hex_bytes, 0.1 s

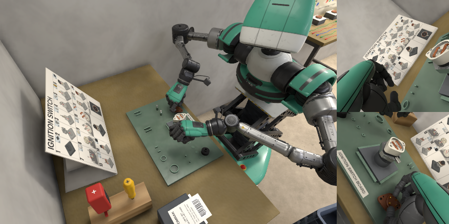R 41 721 673, -6 100 5, -59 0 -81, 12, tips 17 27 107, 18 65 108, 7 44 65, -10 41 58, -21 40 53. L 28 656 446, -59 79 -18, 81 57 -14, 3, tips 18 -34 107, 18 -60 108, 6 -43 74, -10 -40 66, -21 -39 60. Base. Camera 745, 0 74 67, 100 0 0

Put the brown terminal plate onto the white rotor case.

800800800800800800FFF80080080080080080080080D7F880280D7F27FB80E7F1800800800800800800F7E800800800800800800800800800800800800800800800800800800
